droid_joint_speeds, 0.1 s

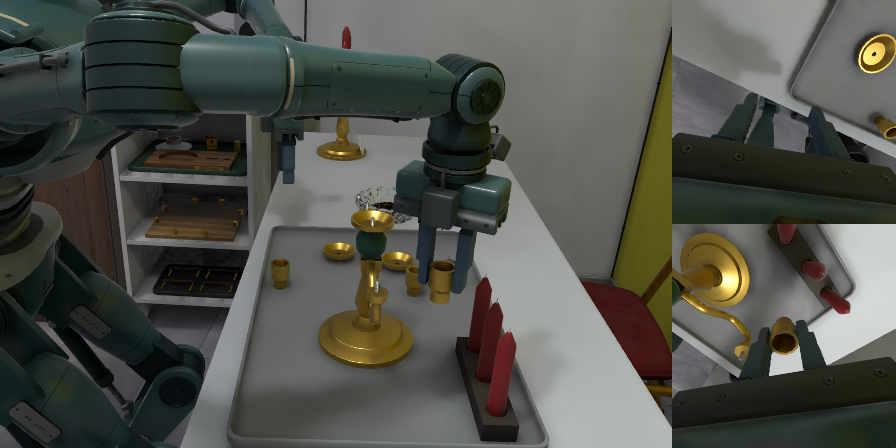R joints 112 46 -118 74 -72 83 -34, 549 -339 178, 1 1 -100, 84 -54 0, 29. L joints 110 44 -115 121 -83 73 82, 376 160 123, 0 0 -100, 14 -99 0, 60. Torso joints 327. Base. Camera 372 -948 519, 8 91 -41, 100 -7 4

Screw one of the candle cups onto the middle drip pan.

[0.16, -0.01, 0.14, 0.03, 0.03, 0.26, -0.65, 0.82, 0.00, 0.00, 0.00, 0.00, 0.00, 0.00, 0.00, 0.45, 0.000, 0.000, 0.000, 0.00]
